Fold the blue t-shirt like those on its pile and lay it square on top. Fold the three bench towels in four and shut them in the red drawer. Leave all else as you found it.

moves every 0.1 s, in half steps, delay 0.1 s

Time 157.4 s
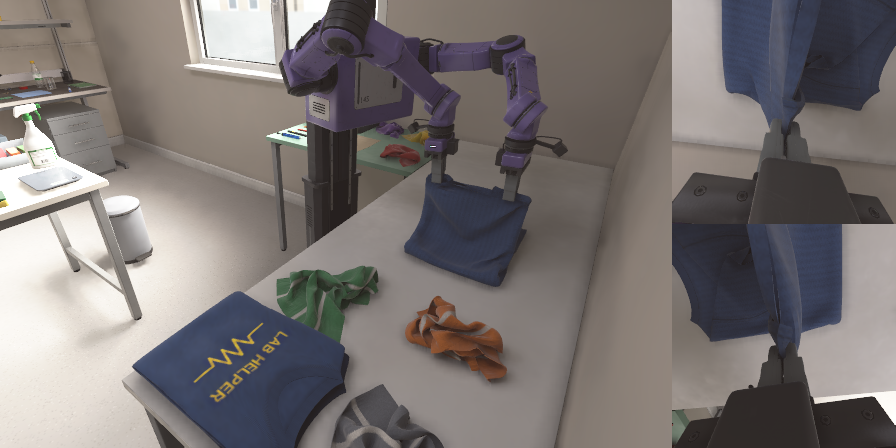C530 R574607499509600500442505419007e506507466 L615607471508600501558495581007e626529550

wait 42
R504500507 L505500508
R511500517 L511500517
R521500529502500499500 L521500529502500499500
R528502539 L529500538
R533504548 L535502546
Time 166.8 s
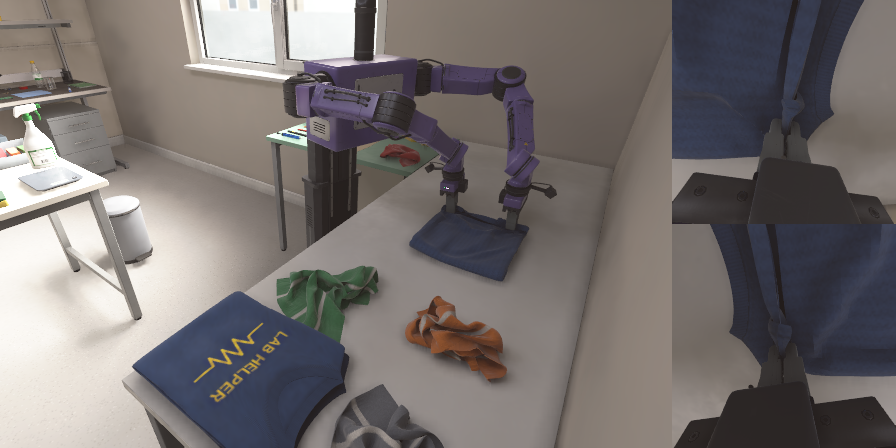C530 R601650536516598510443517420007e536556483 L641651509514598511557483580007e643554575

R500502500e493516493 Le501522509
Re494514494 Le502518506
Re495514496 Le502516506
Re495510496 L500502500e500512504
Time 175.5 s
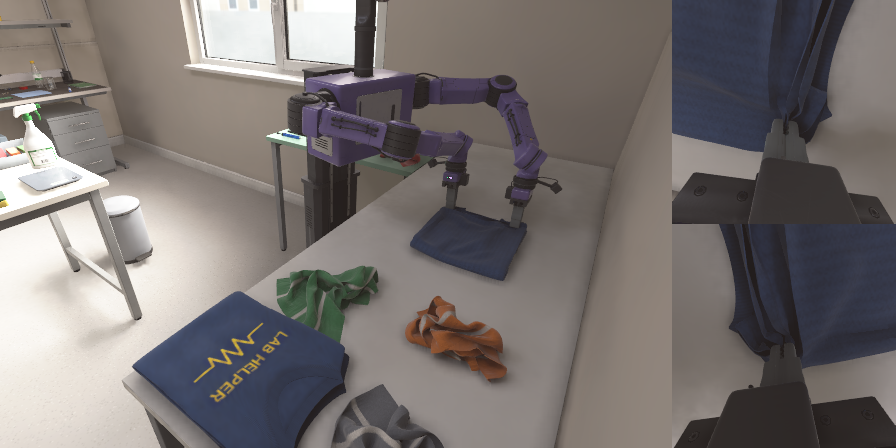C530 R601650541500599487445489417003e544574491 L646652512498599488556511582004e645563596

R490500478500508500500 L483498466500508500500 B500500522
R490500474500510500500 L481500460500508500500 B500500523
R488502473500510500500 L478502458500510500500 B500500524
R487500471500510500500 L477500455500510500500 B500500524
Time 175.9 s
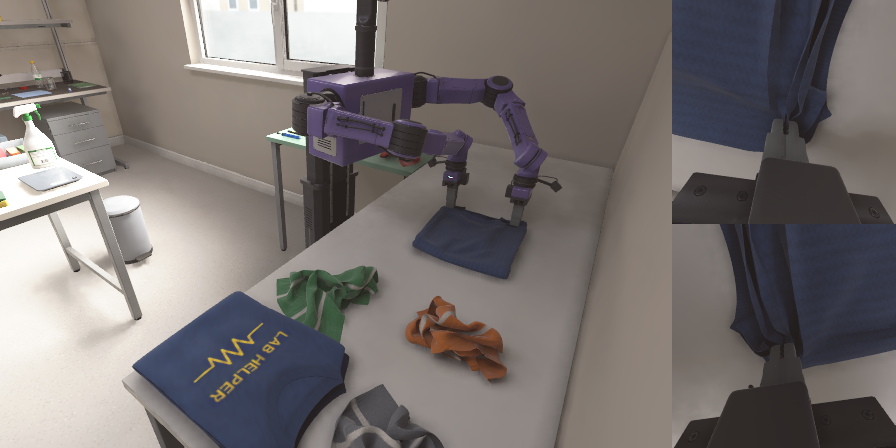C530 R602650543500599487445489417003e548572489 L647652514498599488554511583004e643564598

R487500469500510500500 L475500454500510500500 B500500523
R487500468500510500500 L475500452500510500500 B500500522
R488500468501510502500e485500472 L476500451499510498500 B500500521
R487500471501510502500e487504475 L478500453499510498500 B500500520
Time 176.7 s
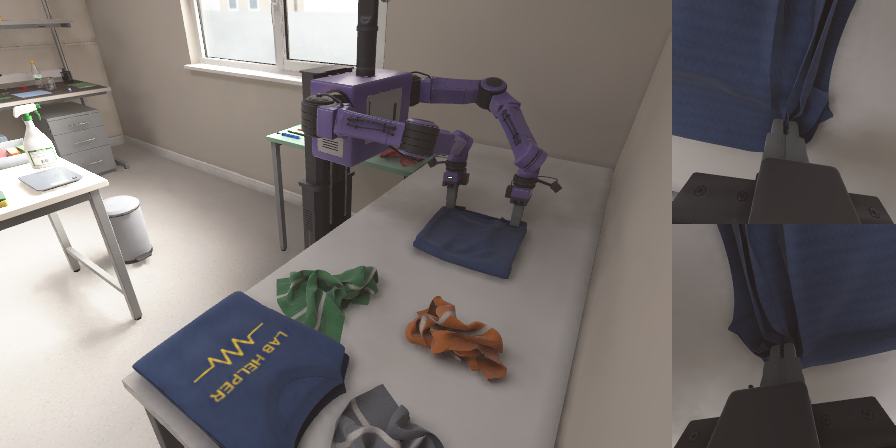C530 R601650542500599487445489417003e554571484 L646652513498599488556511583004e638565597

R491500482500506500500 L486498471500506500500 B500500506
R493500486 L488500479500504500500
R494500489500504500500 L490500482498504501500
R495500491 L493500486
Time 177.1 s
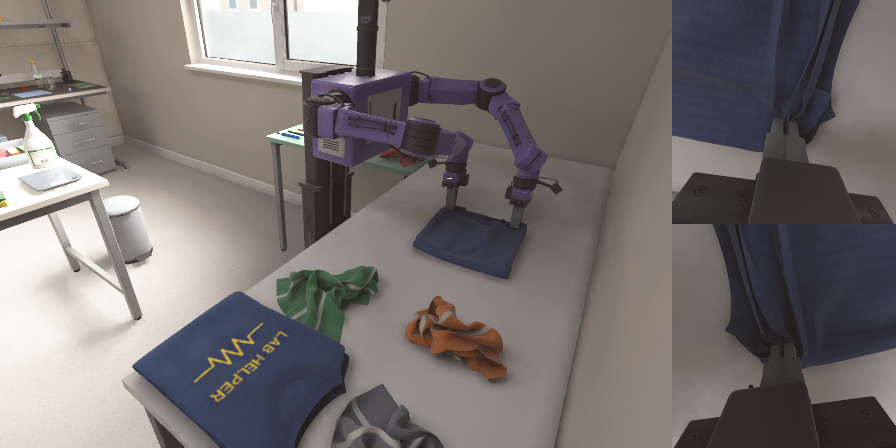C530 R601650540500599487443489418003e554570482 L645652510498599488557511581004e637565594

R497500492500502500500 L494500489
hold
hold
hold
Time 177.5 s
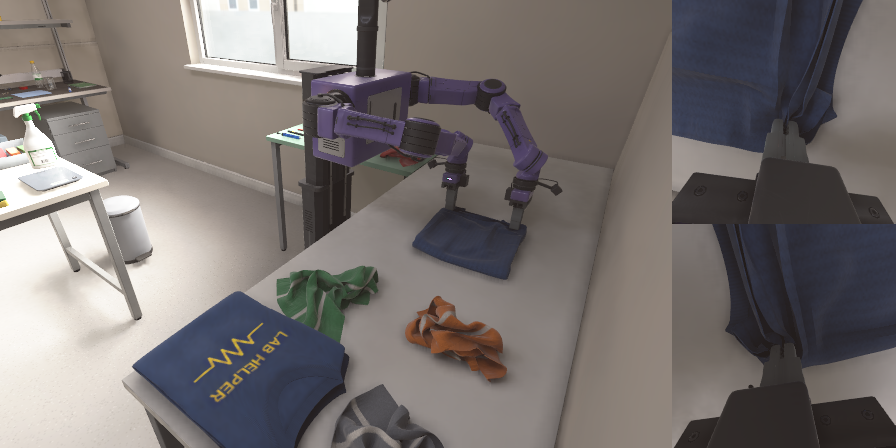C530 R600650539500599487442489419003e553569482 L644652509498599488558511581004e637566593

R500500500500500500510 L500500500500500500509
R500500500500500500508 L500500500500500500510
R501502502 L501498502500500500505
R501502502500500500509 L501498504500500500506
R501502504
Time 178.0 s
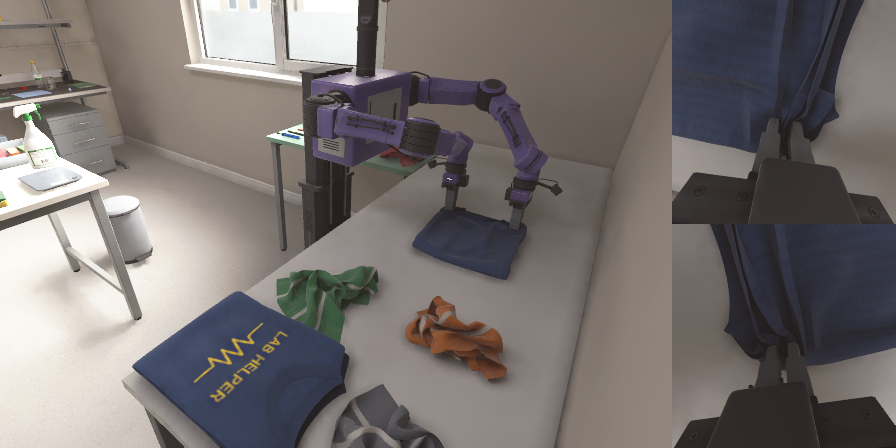C530 R600651539500599487442489419020e553569482 L644651509498599488558511581020e637565593

R502502506500500500510 L504498505502500499509
R502500506 L504496505
R504500507500500500510 L504496507502500499510
R504498507 L504496507500500500500
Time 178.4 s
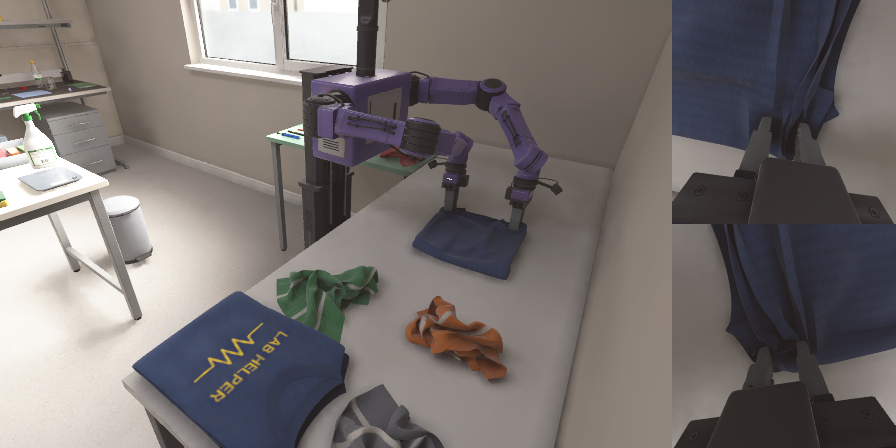C530 R601651540500599487442489419040e554570483 L645651510498599489558511581039e637565594

R505498509498500501510 L505496509498500501510
R507498508 L507494508
R510496509498500501507 L508494510498500501507
R510496509 L508496510
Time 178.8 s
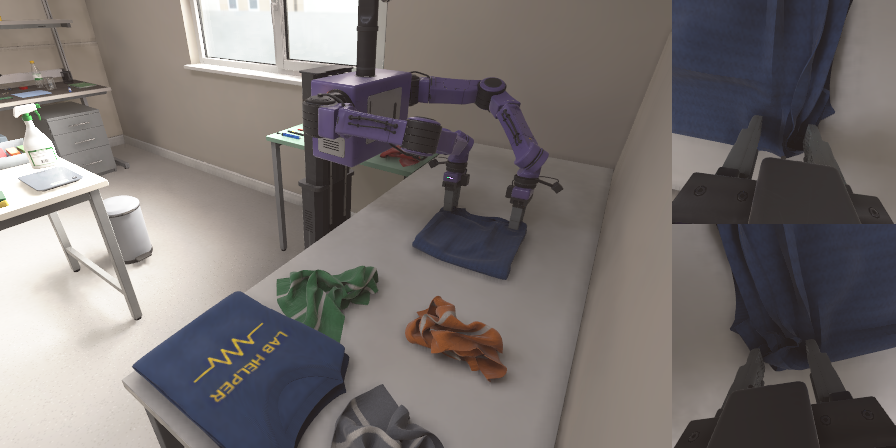C530 R602650542499599486442488419057e555569485 L646650512498599488558511581056e637564596

R508494510500500500503 L506496511498500501504
R506496506 L505498509
R506496504 L504498507
hold
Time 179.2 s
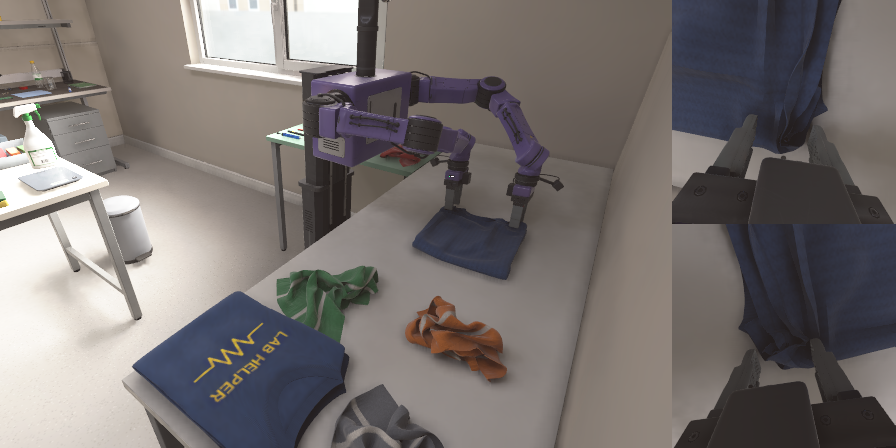C530 R603650543499599486442488419060e556569487 L647650513497599487558512581060e638564598

hold
hold
R500504500 L500502500
R500508500 L500506500
R500512500 L500512500
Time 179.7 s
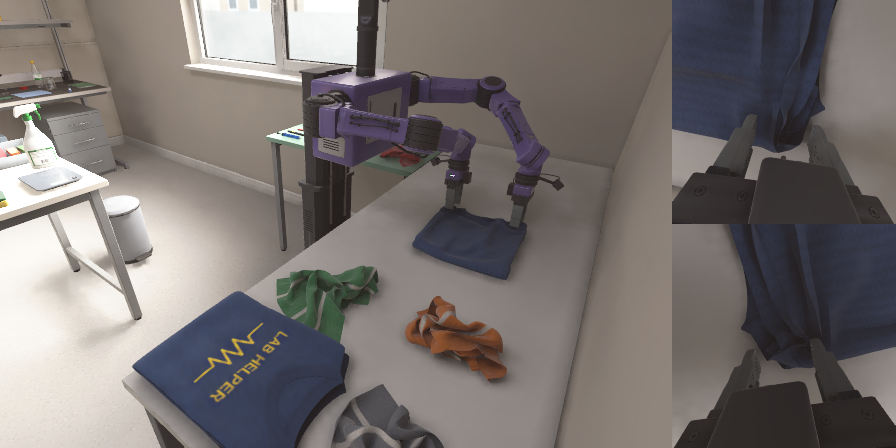C530 R604650543499599486442488419060e556569487 L647650513497599487558512581060e638564598

R500516500e501516504 L500516500
R498518501e501518504 L500518500
R498518501 L500518500
R500516500 L498518501
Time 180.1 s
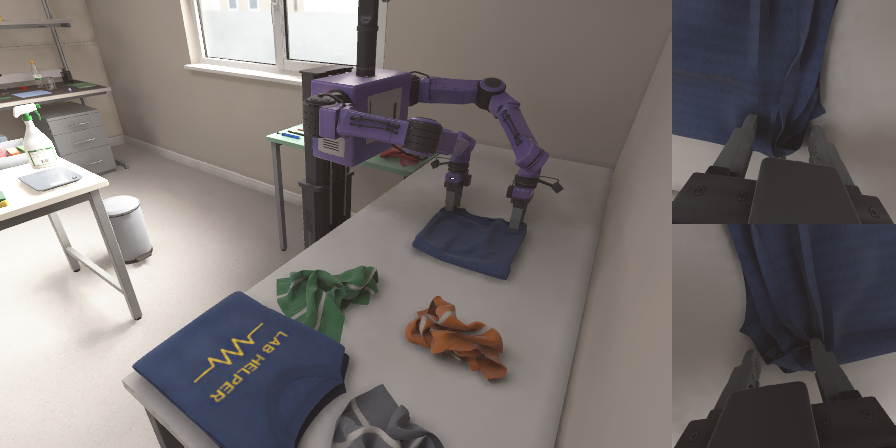C530 R604653543499599486442488419060e556572487 L648653513497599487558512581060e638566597

R500516500500500500500 L498516501
R500512500 L498512501
R500510500 L499508498500500500497
R500508500 L500506500500500500509
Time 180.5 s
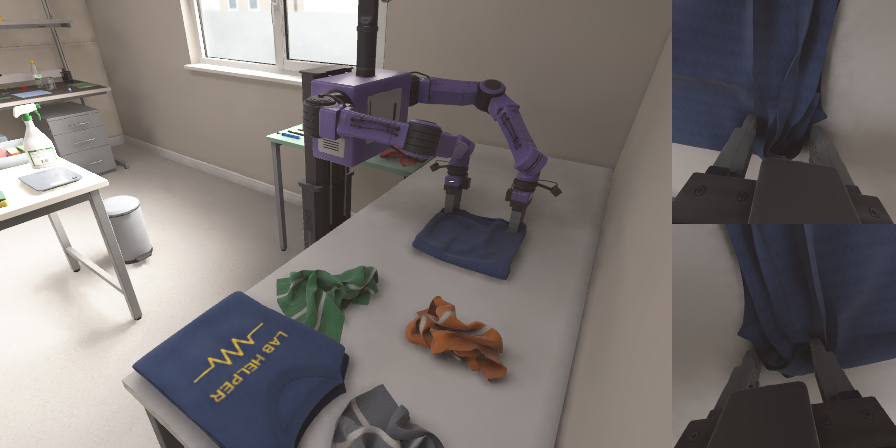C530 R604655543499599486442488419060e556573488 L647655513497599487558512581060e638567597

L500506500
hold
hold
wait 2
R499506496501500502492 L499506498500500500493
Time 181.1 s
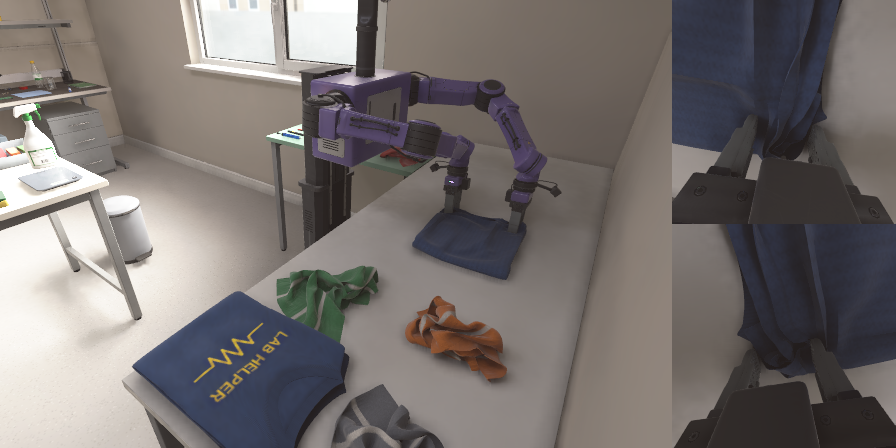C530 R604655543499599486442488419060e556573488 L647655513497599487558512581059e638567596

R496506495501500502490 L499506496500500500490
R496506493500500500493 L498506494500500500493
R496506493500500500490 L498506494502500499490
R496506493 L496506495
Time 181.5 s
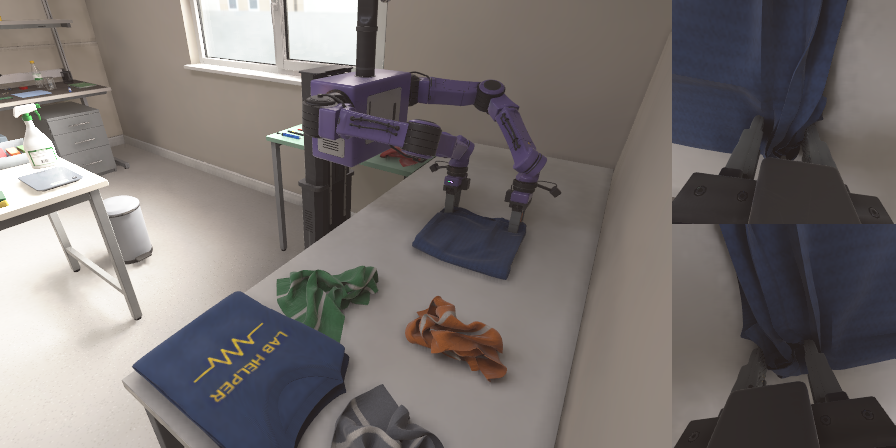C530 R603655542499599485443487419041e556572488 L647655512497599486558513581040e637567596

R496506495502500499490 L498506494502500499492
R496506493 L496506495
R497508492502500499494 L498506494500500500493
R497508492 L496506495
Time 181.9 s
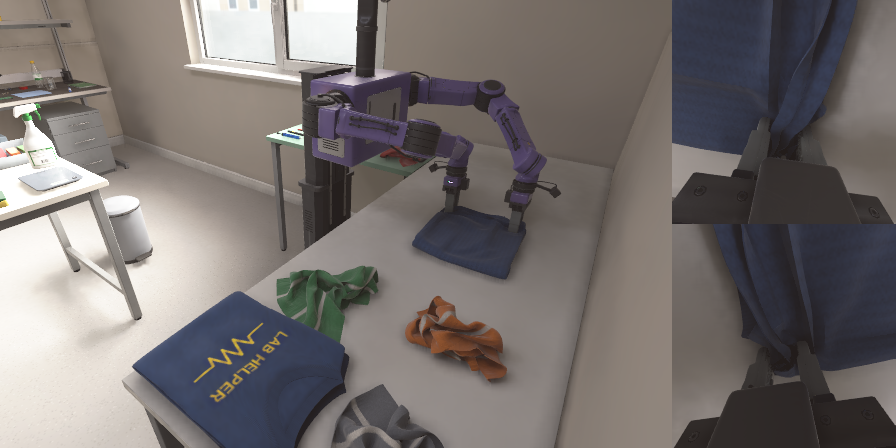C530 R602655542499599486443488419027e556572486 L646655511497599486558513581026e637567595

R497508492501502502492 L498508494502500499492
R495508491 L496508495
R495510491500500500490 L497508492503500501491
R494510489502500499490e494510489 L496508493
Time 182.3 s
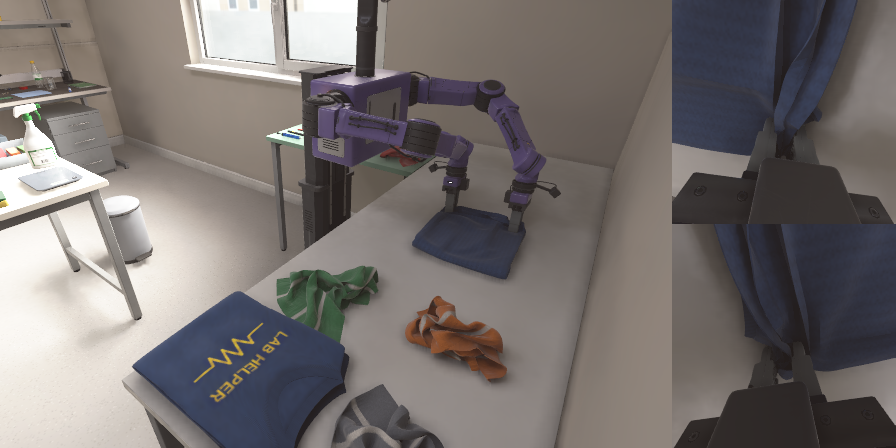C530 R602655541499599485442487419016e555571486 L645655511498599487557512581015e637567594

R495510491502500499492e495514491 L496510493500500500492
R496510489e495512491 L497510492
R497512491501500502494 L498512494502500499494
R497512491501500502494 L501512496503500501494
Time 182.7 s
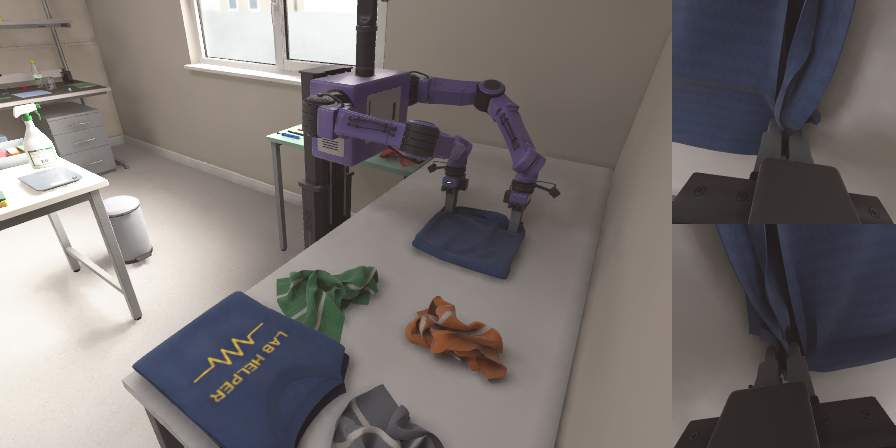C530 R601654540500599486442488419011e554572484 L644654510498599486557512581010e637567593

R497512492501500502494 L501512497503500501495
R498512494501500502494 L501512497
R498512494501500502495 L501512497500500500500
L501512497
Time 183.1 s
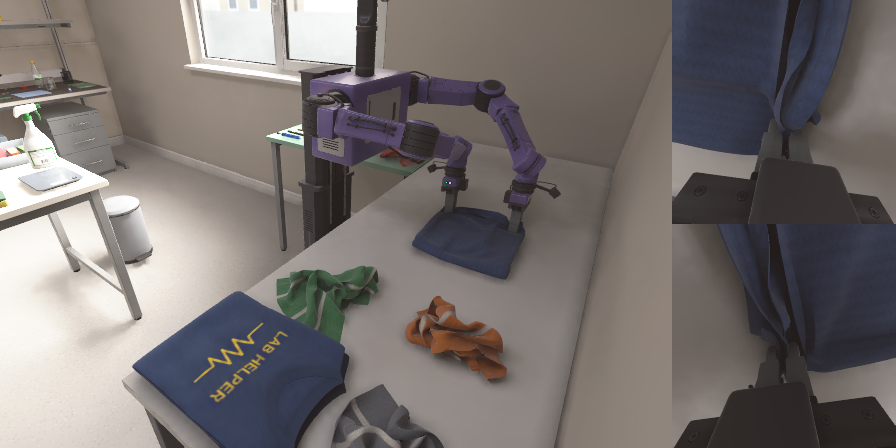C530 R601654540500599486443488419011e554572484 L644654510497599487557512581010e637567593

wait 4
R501510496 L501510497
R500508494 L501508497
R498504494503500501500 L501504497504502499500e499506496
R497498492 L501498497
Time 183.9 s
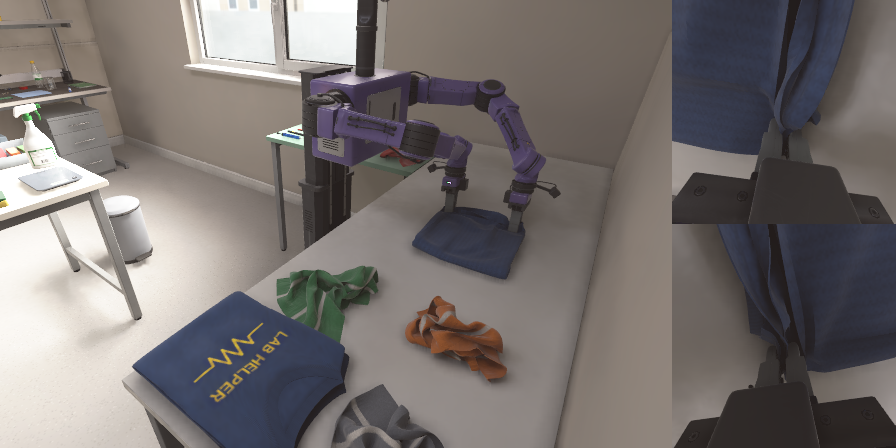C530 R601654540500599486443488419010e554572483 L644654509498599487557512581010e637566593

R497492492504502501500 L501492496506500498500
R497484492504502499500 L501484496506500498500
R497478492506500498500 L498478494506500498500
R496474493506500498500 L498472494505500496500
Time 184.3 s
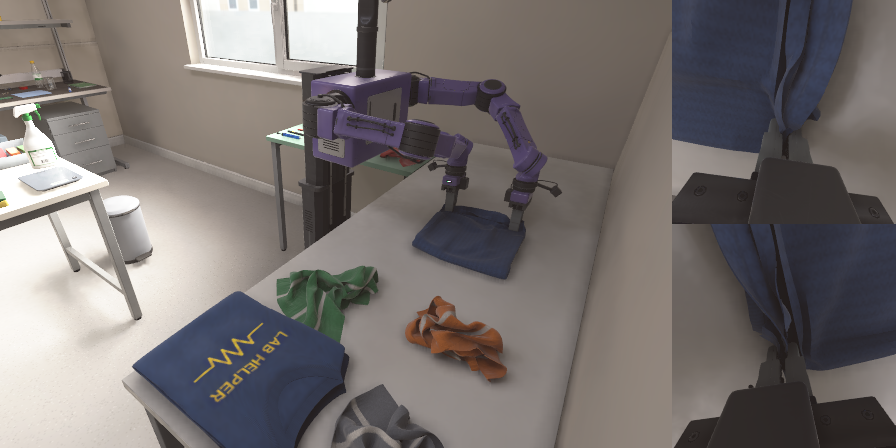C530 R600651538500599489442491419009e553570481 L644652509499600490558509581010e636565591

R496470493506500498500 L496468493505500496500
R493466492e486486477 L496464493505500496500
R493460492503500497500 L495460491
R492458490503500497500 L492456490503500497500
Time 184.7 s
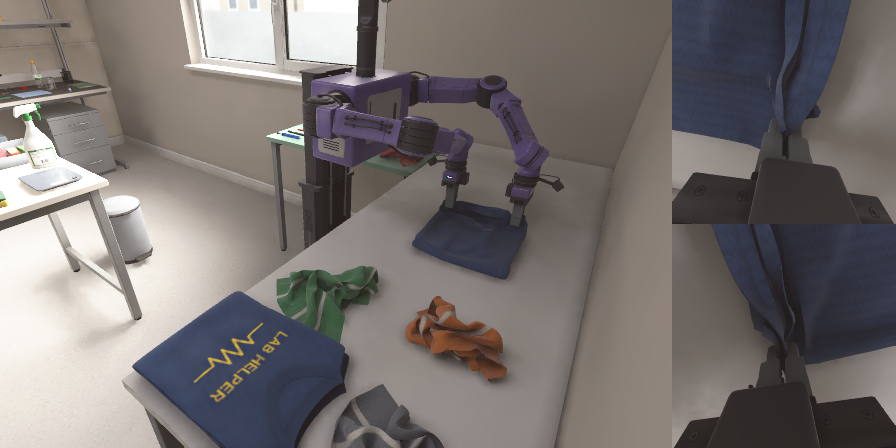C530 R599645537502600492442494419009e550567477 L644645507501600493558505581010e635561589

R492454488505500496500 L490454489505500496500e494480489
R491452486 L489452487
R491452486504500499500 L491452486506500498500
R492456488504500499500 L491456486
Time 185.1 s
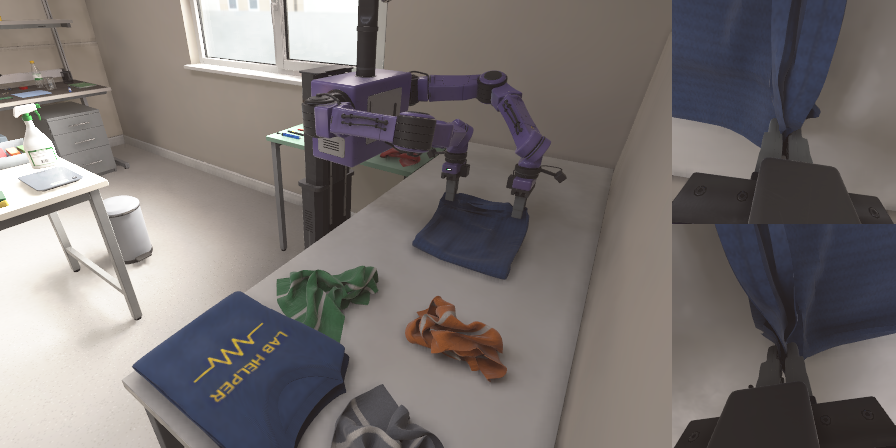C530 R598636534504600494442498419009e547562472 L642636505503600496558502581010e634557588

R492464490e483482481 L492464488504500499500
R493474492502500499500e486492484 L495474491501500497500
R496486495 L498484494
L499494498
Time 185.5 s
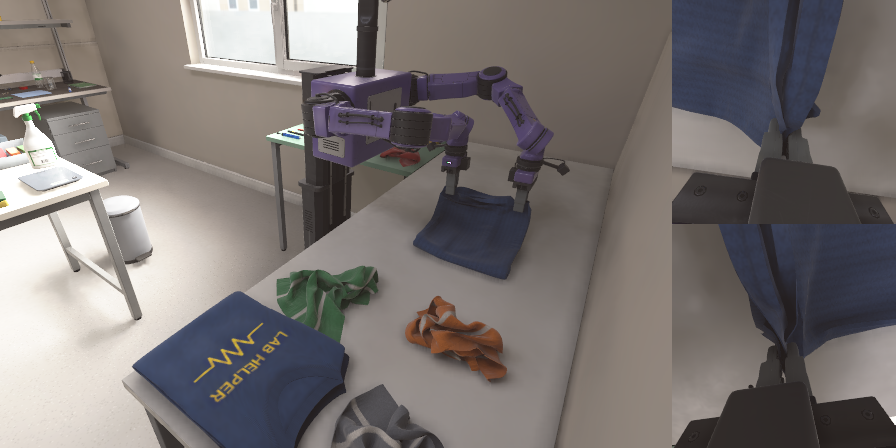C530 R597632533505600496442499419009e545559470 L641632503504600497558500581010e633554586

hold
hold
hold
hold
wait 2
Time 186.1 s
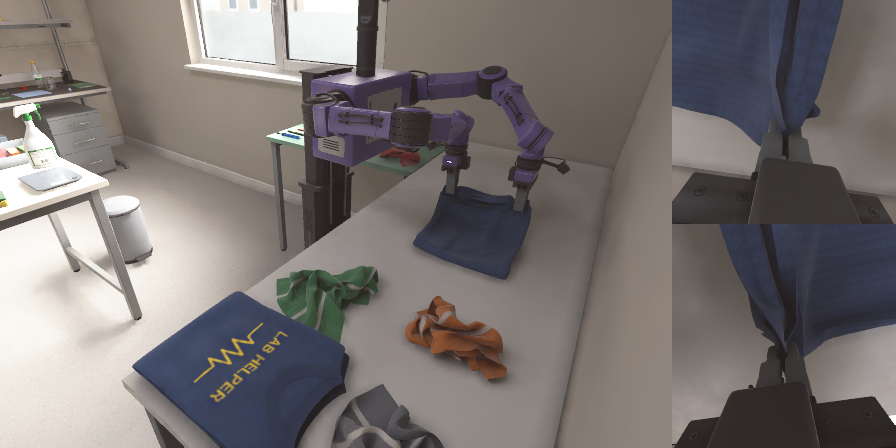C530 R597632533504600496442499419009e545559470 L641632503504600497558500581010e633554586

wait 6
R496492495 L496494493
R490486489 L489486487
R485476480503500501500 L481476477503500501500
R478468474 L477468470
R474460467 L472460461
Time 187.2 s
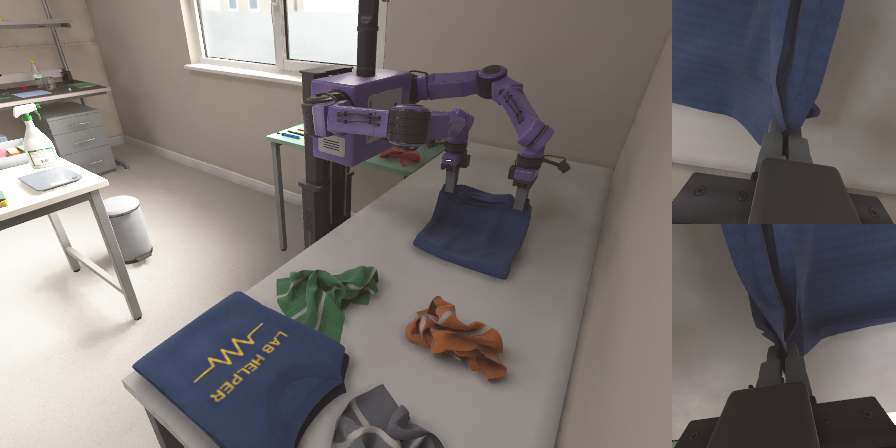C530 R595628530504600497442500419009e542557467 L638628500503600498558500581010e631552582

R472454463501500502500e461478467 L469452458
R472450463501500504500 L469448458501500502500
R472446463503500503500 L469446460e477490464
R473446465503500503500 L472446463501500504500
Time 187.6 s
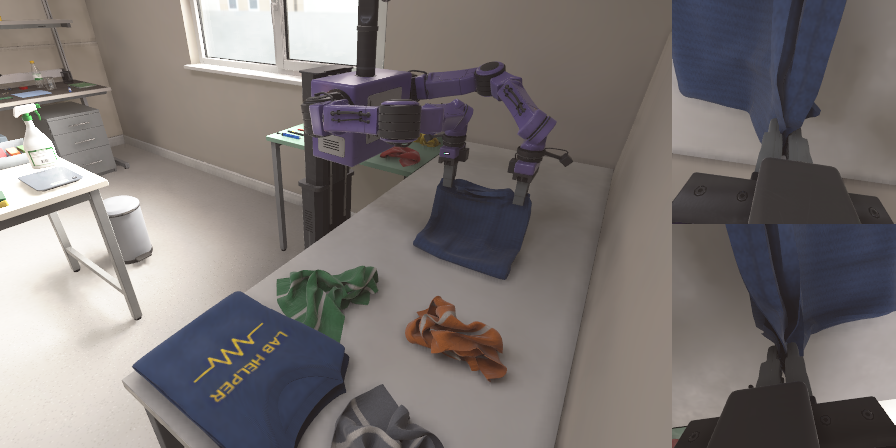C530 R590619524503600498442500419009e535553461 L633619493502600499558500581010e627549576

R474444467 L473446465
R477444470501500504500 L476444468503500501500
R478442472501500504500e465474485 L478442472
R479442476501500504500 L481440477503500501500
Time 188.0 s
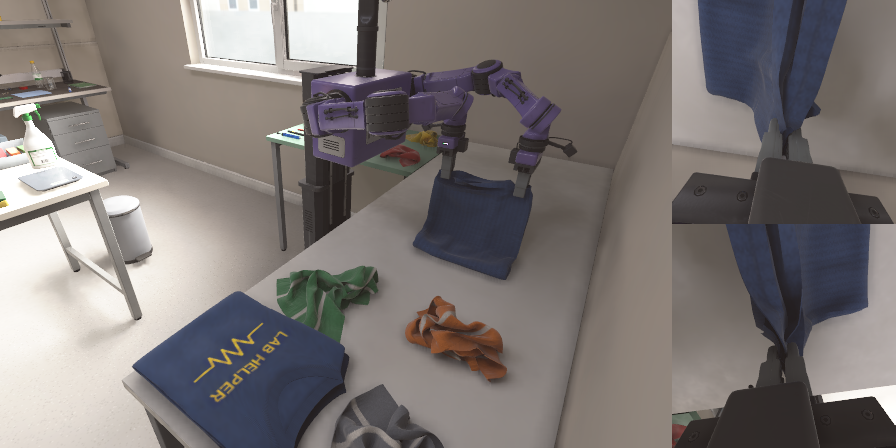C530 R585608517502600500442501419009e527547457 L628608486501600500558499581010e622546570

R481440477501500504500 L485440480501500502500
R483440481501498504500 L485438482
R485434482e471472495 L488434485500498500500
R486430484500496500500 L487430487
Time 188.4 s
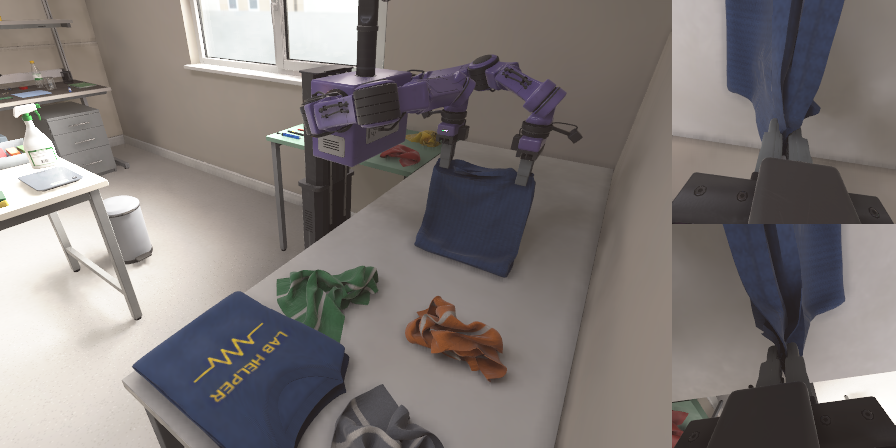C530 R582598514500600500443500418009e522542456 L626599483500600500558500582010e618542567

R484426484 L488426489500496500500
R485424488500496500500 L488424489500496500500
R486424490500496500500e474466505 L489424491500496500500
R486430490e479472505 L490428495500496500500
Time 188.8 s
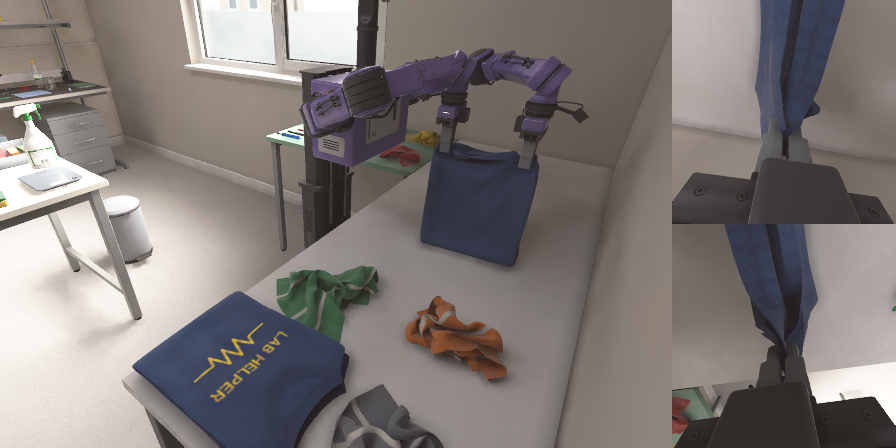C530 R580583511501600500445501417009e516535456 L624583481500600500556500583010e613538564

R486436490501496502500e479474505 L490436497500496500500
R487444487501494502500e480476505 L493444498500494500500
R487452487500488500500e482482502 L494452502500490500500
R487460487500482500500e483490500 L499460509500484500500
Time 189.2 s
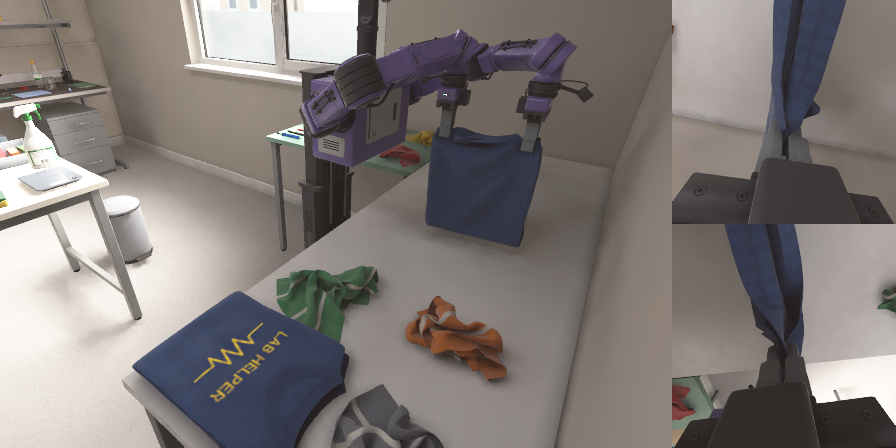C530 R578575509500600501448501415009e512531457 L623575481500600500553500585010e608534562

R487466486498478501500e484496497 L501466516500478500500
R487470486498476501500 L505470526500474500500
R487474486498474501500 L507472533500472500500
R487476487500472500500 L511476538500472500500
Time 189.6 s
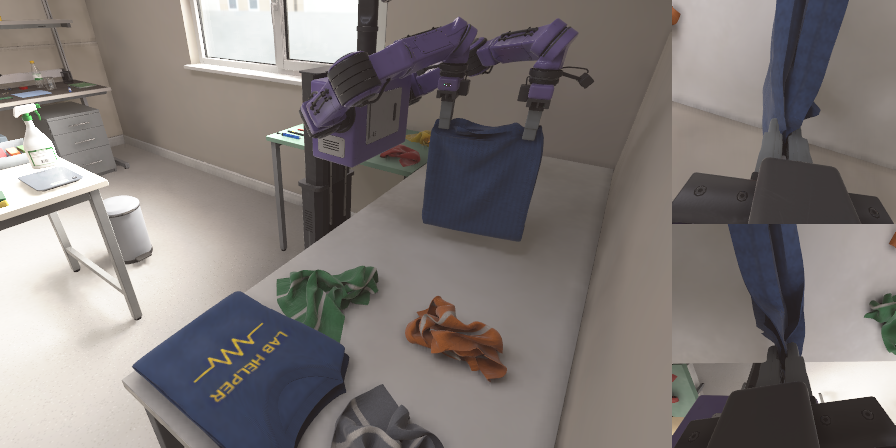C530 R575569507501600500460500408009e510531456 L623569484500600500540500592010e609530566

R487478487500472500500 L510476541500472500500
R489480487500472500500 L510478541500472500500
R490480489500472500500 L507480540503472501500e517482538
R492482488501472502500 L507482538503472501500
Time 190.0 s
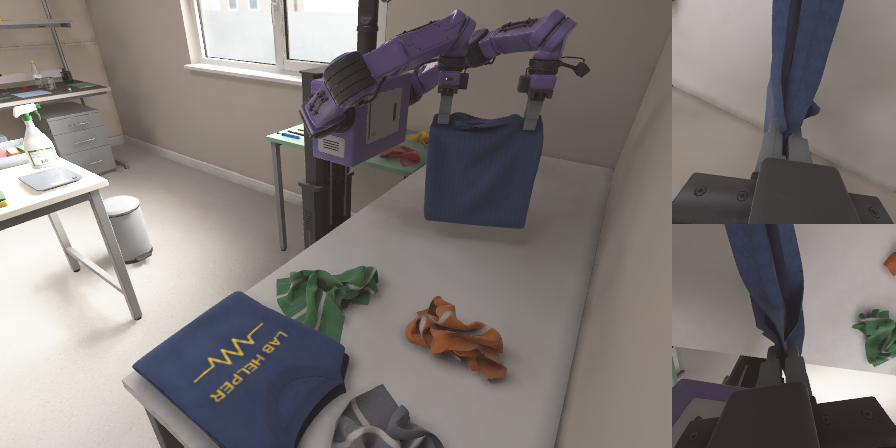C530 R573565504501600500477501403009e508531455 L625565492500600500523500597010e613525573

R492484488501472502500 L504484537500474500500
R494486487498474501500e500510494 L502486537500474500500
R494486489498474501500 L500486538500472500500
R496488489500472500500 L499486540500472500500
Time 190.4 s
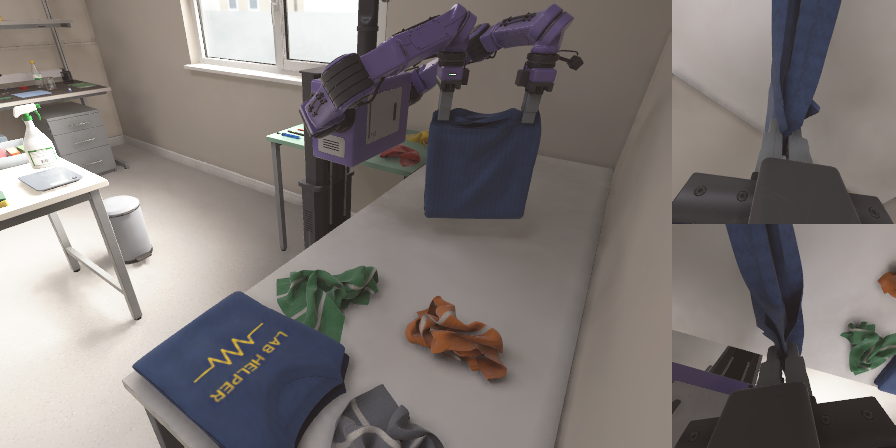C530 R572562502500600500493500400009e507532455 L625562498500600500507500600010e615522580

R498488488500472500500 L499488540500472500500
R498490488500472500500 L497488539500474500500
R499490490500474500500 L496488537500472500500
R501492489500472500500 L494490538500472500500
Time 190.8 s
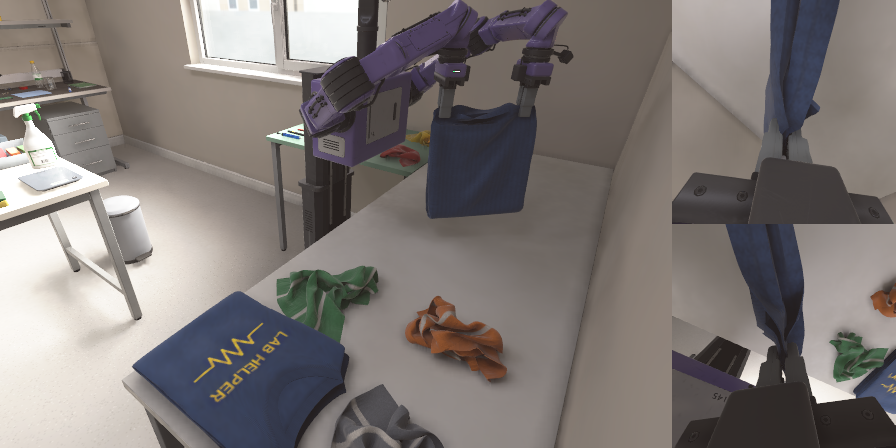C530 R572561500500600501510501400009e507533454 L625560505500600500491500600010e616518588

R502492489500472500500 L494492538500472500500
R502492487498472501500 L493492536503474501500
R502494487498474501500 L493492534503472501500
R504494486500474500500e507514496 L492494532502472499500
